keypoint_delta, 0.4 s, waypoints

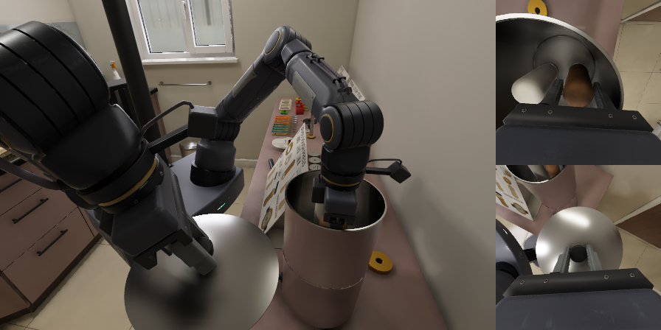R -70 243 201, 35 93 14, 36 0 -93, 31. L 146 371 343, 0 100 0, -26 0 -97, 58. Base. Camera 1445, -3 52 85, 100 5 0

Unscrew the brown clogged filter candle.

R500500500511499471489499529 L500500500511501539490501462 B500500500
